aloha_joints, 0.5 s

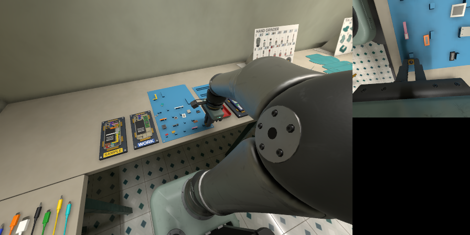R joints 14 -11 -14 134 -3 57 -113, 294 -143 17, 0 0 -100, 100 -5 0, 13. Torso joints 330. Camera 6 124 485, 61 -22 -76, -33 -94 0
[0.238, -0.183, -0.246, 2.332, -0.056, 0.987, -1.967, 0.12, 0.330]

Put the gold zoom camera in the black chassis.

[0.153, -0.205, -0.109, 2.289, -0.030, 1.055, -1.772, 0.09, 0.330]
